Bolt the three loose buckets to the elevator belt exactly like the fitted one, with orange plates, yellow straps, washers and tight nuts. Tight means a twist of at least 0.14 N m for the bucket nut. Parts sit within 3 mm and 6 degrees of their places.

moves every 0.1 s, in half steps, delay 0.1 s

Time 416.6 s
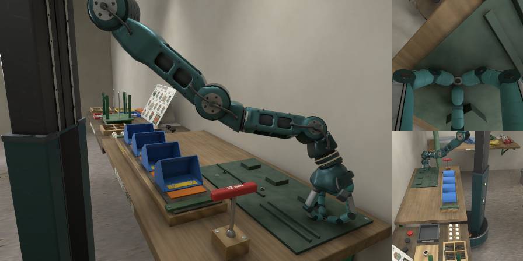C515 R587600397500600499427500569015t500484636i514508636m486508636e511527418

R500502500t500505500i496498500m504498500
Rt500500499i499500499m501500499
R500504500t500502498i497498497m503498497
hold
Rt500502499m503498498
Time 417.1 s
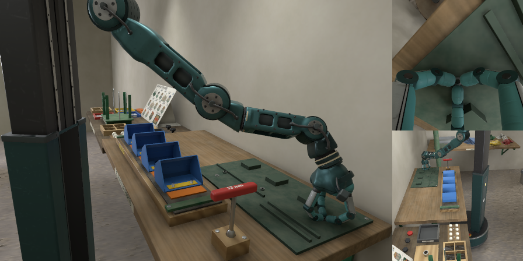C515 R587600397500600499427500569010t500487636i512507636m488507636e511526418

hold
hold
R500494500
R498482502
R495466505500502500500
R485456513500504500500
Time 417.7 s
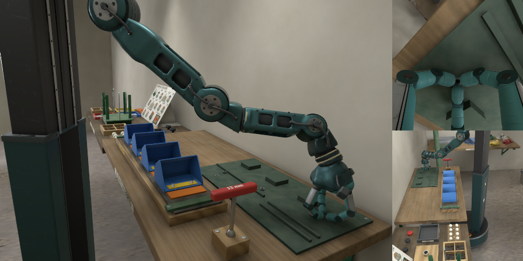C515 R587596397500600499428500569010t500487636i512507636m488507636e509529419

R463454528500506500500
R443458544500510500500
R432470554500514500500
R427482557500514502500
R425494557502514502500
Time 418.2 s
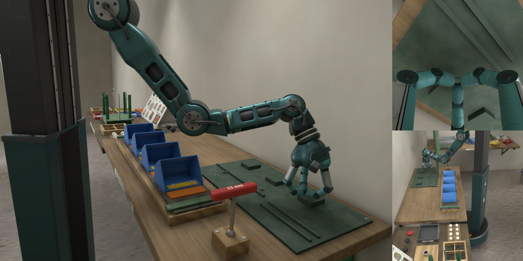C515 R574587408501600499434501575010t500487636i512507636m488507636e499539424

R427506557502516502500
R430520554500514502500
R437534549500512502500
R455542535500510500500
R475544519
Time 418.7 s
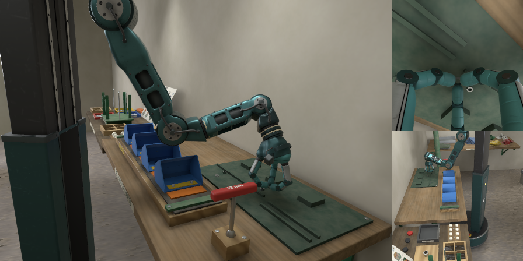C515 R556591422500600499444501583010t500487636i512507636m488507636e483549430

R490534508502502502500
R500520502t500501499i498499499m502499499
R502508500500500500500i499500500m501500500
Rt500499500i501500500m499500500
Rt500498500i501501500m499501500
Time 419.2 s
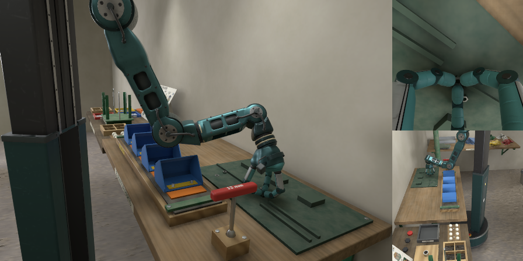C515 R554598424500600499445500584010t500487636i512507637m488507636e480551431

Rt500497500i502501500m498501500
Rt500496500i503502500m498501500
Rm498501500
hold
hold
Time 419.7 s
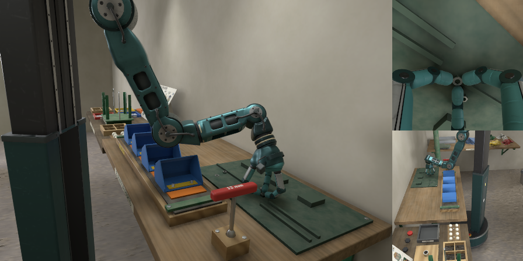C515 R554598424500600499445500584018t500482636i515509636m485508636e480551431

R500502500
R500504500t500503500i498499500m502499500
Rt500506500i496498500m504498500
Ri496498500m504498500
Rt500505500i496497500m504497500
Rt500500499i499499499m501499499
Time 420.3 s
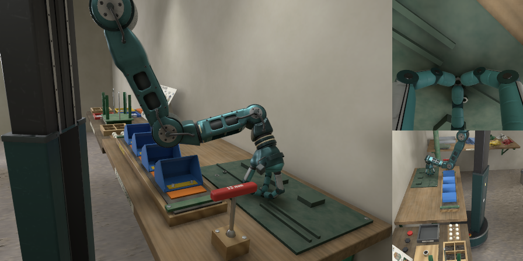C515 R554598424500600499445500584011t500487637i512507637m488507637e479551431

Rt500501499i498499498m503498498
Ri498499498
hold
hold
R498494500
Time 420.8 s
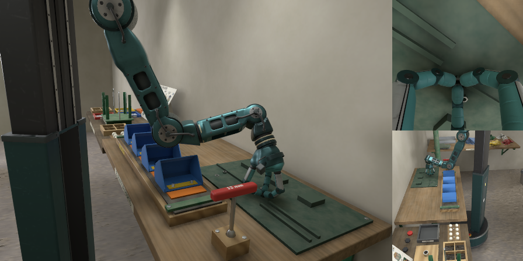C515 R554598424500600499445500584009t500488636i511507636m488507637e480551431

R498484498502502500500
R495468495509510496500
R490456491516522491500
R477456483530542486500
R470460477543558481500
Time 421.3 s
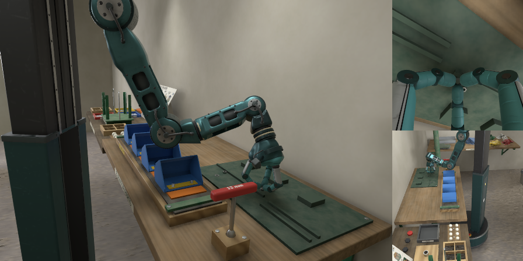C515 R552591423505600508456495589009t500488636i511507636m488507637e479551430

R465464474550570479500
R463468473550576481500
R463472475549578482500
R462476477549578482500
R467476476547580482500
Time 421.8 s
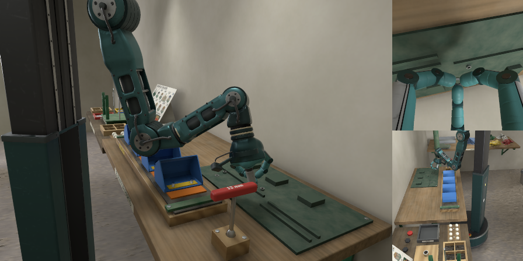C515 R542580416545582537520451584009t500488636i511507636m488507637e464556423

R471476475548580480500
R473476473547580482500
R473476473547580484500
R473478475548582486500
R470480477552580489500
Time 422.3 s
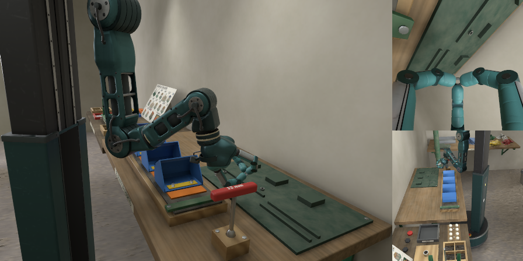C515 R536574410578559522552420531009t500488636i511507636m488507637e450558425

R466482478553580492500t500500499i499500499m503498497
R464484479554578496500
R464486479558578499500
R464488479557576501500
R462488479559574503500
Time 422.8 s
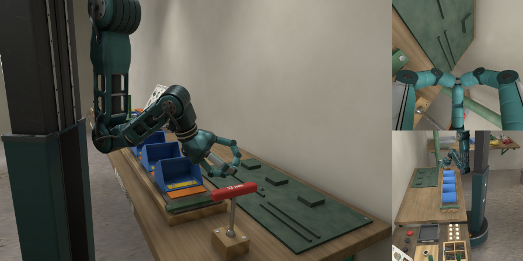C515 R527569403584552488541423451009t500487636i512507636m489507636e438558432

R462488479561572504500
R462488477563572504500
R462488477565570504500
R463490475569568505500
R463490473571566504500
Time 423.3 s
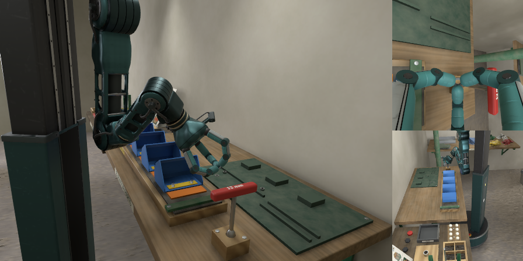C515 R515566396565571472485476404009t500487636i512507636m489507636e437558435

R463494473573564504500
R461498473575560505500
R457504472577554505500
R453512471579550504500
R456532469578546501500
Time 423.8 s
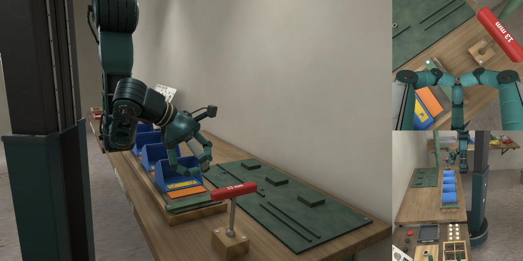C515 R503566389552585498437537431009t500487636i512507636m489507636e444558431

R460552470574542498500
R472568479554528498500
R484574490531516499500
R493558496515506499500
R498536500504502501500
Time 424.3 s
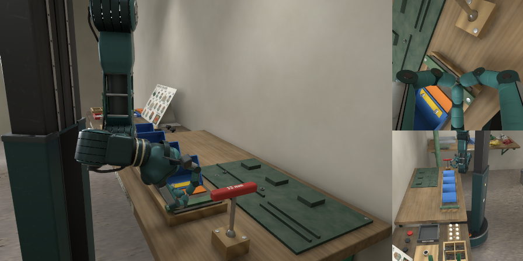C515 R496582385556579523427561470009t500487636i512507636m489507636e445558431

R500518500
hold
hold
hold
R500496500
R500486500e500486500
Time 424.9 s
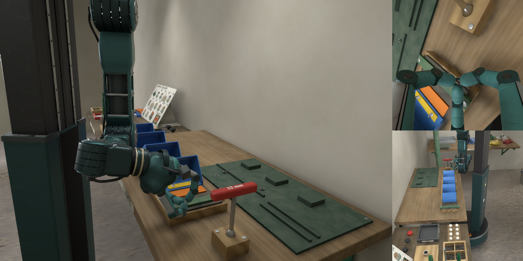C515 R496585385556580523426560470009t500487636i512507636m489507636e445558432

R500470500e500470500
R500458500e500460500
R500448500e500458498
R500448500e500458498
R500456500e500458500
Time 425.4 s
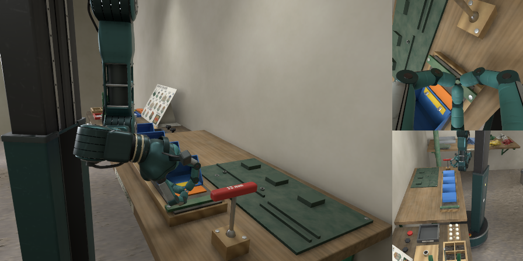C515 R496574385556580523426560469009t500487636i512507636m489507636e445548431

R500460500e500458500
R500462500e500458500
R500462500e500458500
R500458500e500458500
R500458500e500458500
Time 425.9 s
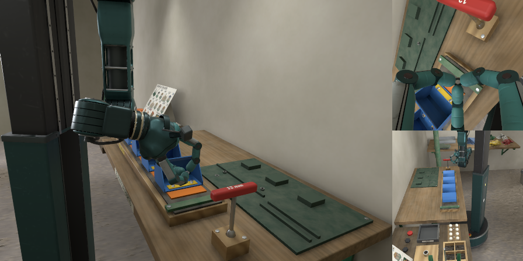C515 R496563385556580523426560470009t500487636i512507636m489507636e445537431

R500466500e500458502
R500480500e500466502
hold
hold
hold
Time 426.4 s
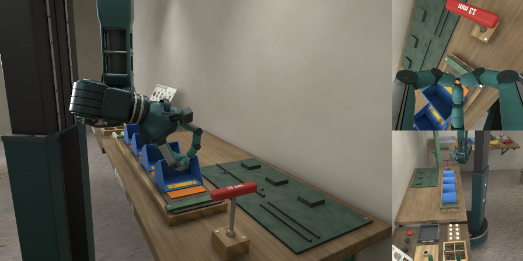C515 R496557385556580523426560470009t500487636i512507636m489507636e445530432

hold
hold
B500500503
B500500512
B499500527
B499500542
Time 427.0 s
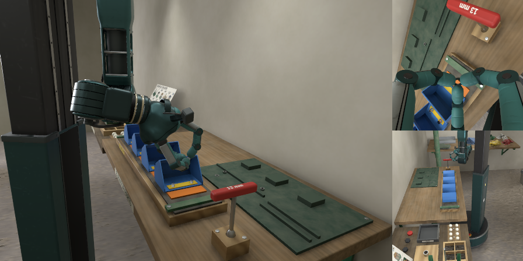C515 R497557386556580523427560469009t500487636i512507636m489507636e445530432

B499500555
R500498502 B499500564
B498500569
R502500502 B498500572
B498500571
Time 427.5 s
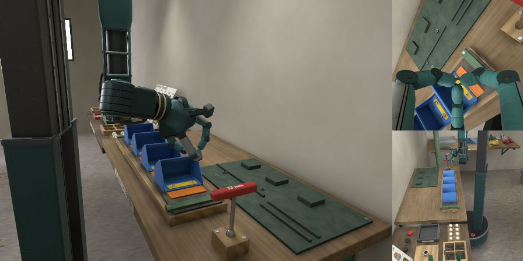C515 R504557404549580536436560452009t500487636i512507636m489507636e442530437

B499500567
B499500560
B499500550
B499500537
R498500498 B499500523
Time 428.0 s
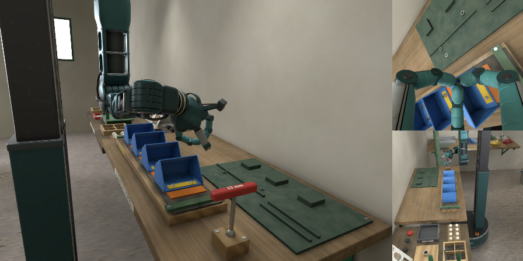C515 R506557422539580546448560439009t500487636i512507636m489507636e439530440

B500500509
hold
hold
hold
hold
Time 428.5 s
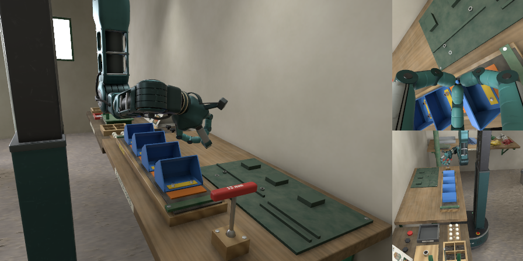C515 R506557424538580547450560438009t500487636i512507636m489507636e438530440

hold
R500512498
R503528495
R504552491
R504572491t500501500i499498499m502498498
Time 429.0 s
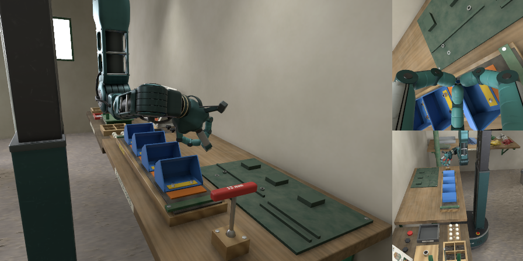C515 R506560424538580547450560438009t500487636i512507636m489507636e439530440

R501582496
R498580502
R494558507
R494534509
R494514507
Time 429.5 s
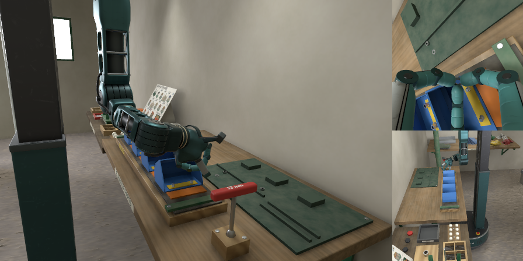C515 R506580424538580547450561438009t500487636i512507636m489507636e439530439

hold
Ri499498499m502498498
R500500500i499498499m502498498
Ri499498499m502498498
R490504500i499498499m502498498
R480510497i499498499m502498498
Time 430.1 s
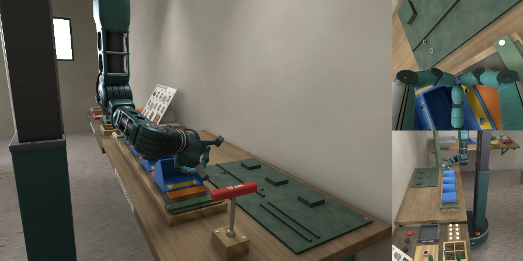C515 R505581424538580547450560438009t500487636i512507636m489507636e439530440

R474516496i499498499m502498498
R474520498i499498499m502498498
R480520499i499498499m502498498
R487518501i499498499m502498498
R496510501i499498499m502498498
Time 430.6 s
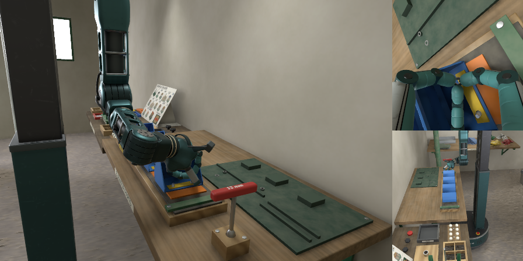C515 R500585424538580547450561438009t500487636i512507636m489507636e439530441

Ri499498499m502498498
Ri499498499m502498498
Ri499498499m502498498
R500500500i499498499m502498498
R500504500i499498499m502498498
R500506498i499498499m501498498
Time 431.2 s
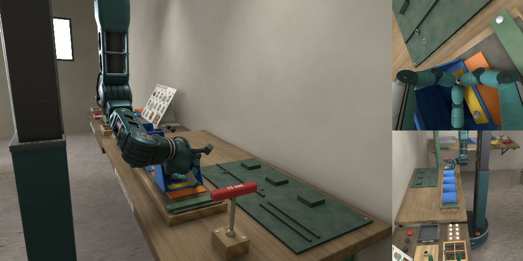C515 R499587424538580547450560438009t500487636i512507636m489507636e439530441

R500506498i499498499m501498498
R500504500i499498499m501498499
R500502502i499498499m502498499
Ri499498499m501498499
R502500502i499498499m501498499
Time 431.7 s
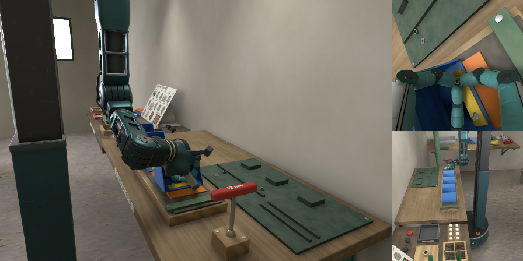C515 R499588424538580547450560438009t500487636i512507636m489507636e439530440

R503500503i499498499m501498499
Ri499498499m501498499
R502500502i499498499m501498499
Rt500501500i500499500m500499500
Rt500499500i501500500m499500500
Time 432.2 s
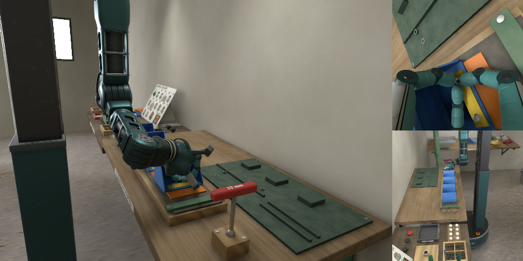C515 R499588424538580547450560438009t500488636i512507636m489507636e439530441

Rt500498500i501501500m499501500
Rt500497500i502501500m498501500
Ri502501500m498501500
Rt500498500
hold
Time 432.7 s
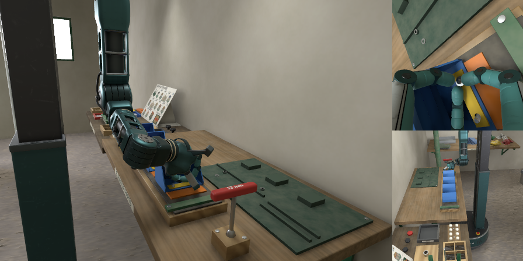C515 R500588424538580547450560438014t500486636i514508636m486508636e439530441

Rt500498501
hold
Rt500498501
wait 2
R505492495t500498501
R509482490t500495501i502501500m498501500
R515468481t500495501
R519454478498496502500t500498500i502501500m498501500
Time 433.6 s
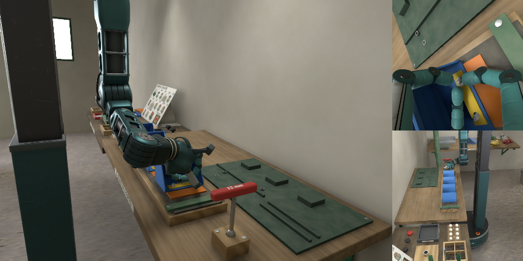C515 R500586423538580547450560438017t500483636i514508636m486508636e439530440

R528434492491486502500
R535422516483474504500
R540432548470458505500
R543450573464446506500
R543472590461442508500
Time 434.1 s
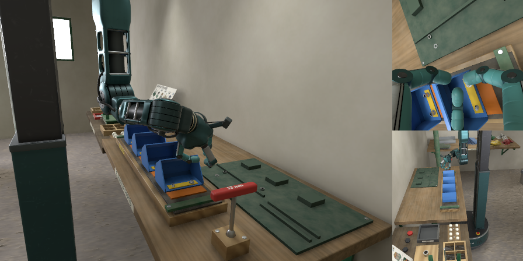C515 R508569425527587541462549421021t500481636i516509636m484509636e442530436

R542492596459440507500
R536520594459442507500
R531544589464446506500
R525570578470454505500
R519586562476464505500
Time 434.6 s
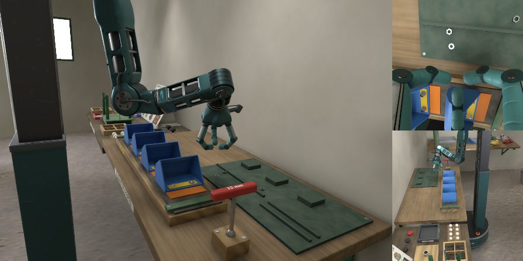C515 R518571449504599513509513401021t500481636i516509636m484509636e454529434

R510586539485478503500
R504576517492488500500
R501554504498494500500
R500532502
R500516500
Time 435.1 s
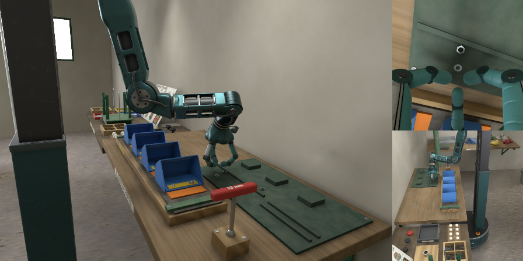C515 R521590458500600500528500404021t500481636i516509636m484509636e460528437

hold
hold
hold
R500508500
R500520500
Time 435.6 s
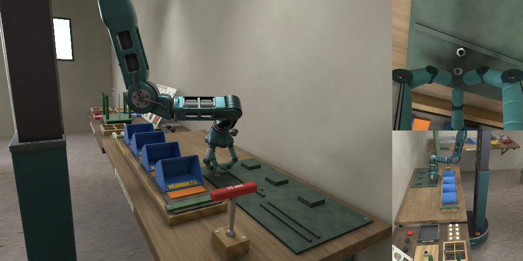C515 R521593458500600500528500404021t500481636i516509636m484509636e461528437

R500528500
R500530500
R502524500
R500516500
hold
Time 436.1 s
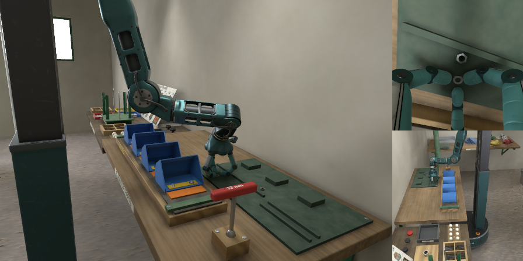C515 R521599458500600500528500404021t500481636i516509636m484509636e462528438

hold
Rt500503501i498499501m502499501
R500502500t500505501i496498501m504498501
Rt500505500
Rt500504500i496497500m504498500
Rt500504500i496497500m504497500
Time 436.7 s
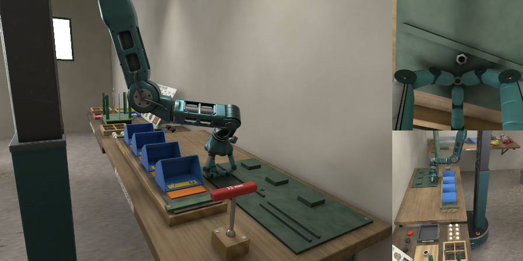C515 R521600458500600500528500404012t500486636i513507637m487507636e462528438

Rt500504500i496498500m504498500
Rt500500499i498499499m502499499
Rt500501498i497498497m503498497
hold
Rm502499498
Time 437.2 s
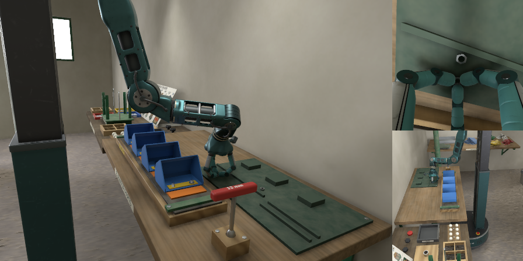C515 R521600458500600500528500404010t500487637i512507637m488507637e462528438

hold
hold
R500494502
R500484502
R501472513500498500500
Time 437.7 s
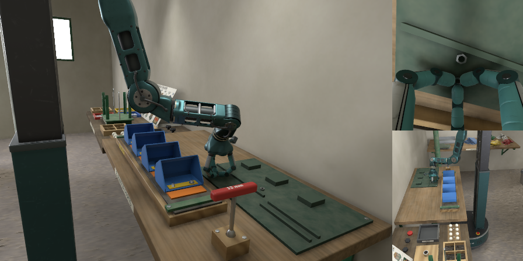C515 R521599458500600500528500404010t500487636i512507636m488507636e462528438

R502464525
R505466550500496500500
R508476572500492500500
R510492582500492500500
R508508580500492500500
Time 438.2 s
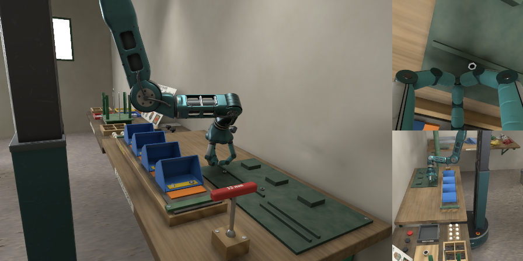C515 R522591469500600500532500405010t500487636i512507636m488507636e463527440

R507522557500494500500
R503530531
R501524513
R500514502t500501499i498499499m502499499
R500508500i499500500m501500500
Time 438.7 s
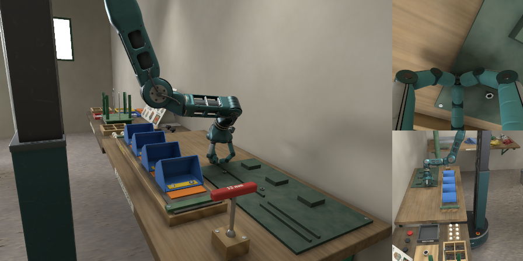C515 R524597482500600499536499407010t500487636i512507636m488507636e469525445

Rt500499500i501500500m499500500
R500500500t500498500i501501500m499501500
Rt500497500i502501500m498501500
Rt500497500i503502500m497502500
hold
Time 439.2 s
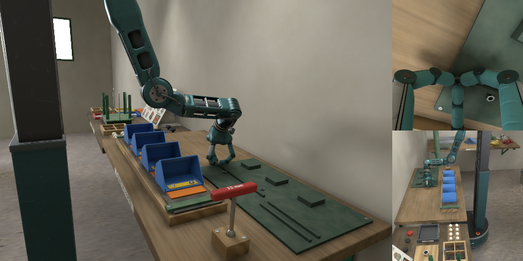C515 R524598482500600500536500407013t500485636i513507636m487507636e469525445

hold
hold
R500502500
Rt500503500i498499500m502499500
R502502500t500505500i496497500m504498500
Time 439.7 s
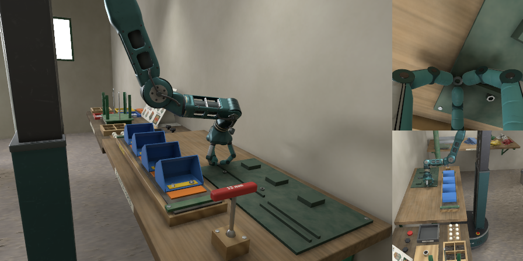C515 R524598482500600500536500407018t500483636i515509636m485509636e469525445

Rt500505500
R500500500t500504500i496497500m504498500
Rt500499500i499499499m501500499
Rt500500499i497498497m503499498
hold
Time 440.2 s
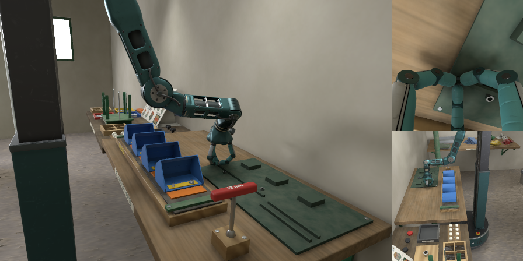C515 R524598482500600500536500407010t500487636i512507637m488507636e469525445

hold
hold
R498492500i497498498
R498480500500498500500
R498462498500498498500
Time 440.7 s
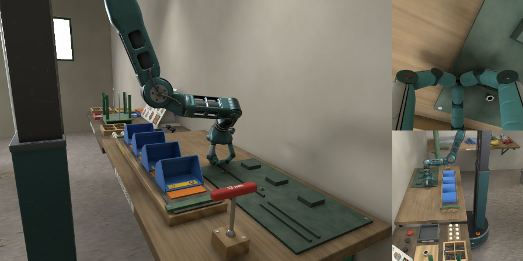C515 R524597482500600500536500407010t500487636i512507636m489507636e469525445

R497444493499494494500
R493424484498482483500
R486410472496468472500
R481412459494452462500
R481422448491440451500
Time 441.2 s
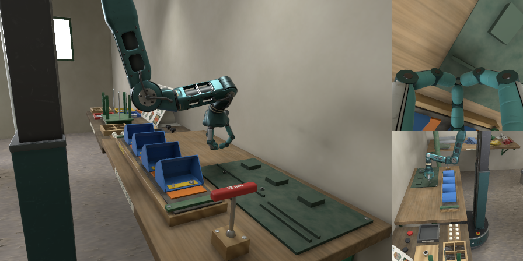C515 R522576476521598500556488418010t500487636i512507636m489507636e458529442

R493434449491436442500
R507444450490436438500
R514454450485436441500
R510464449479438448500
R504474446475438457500
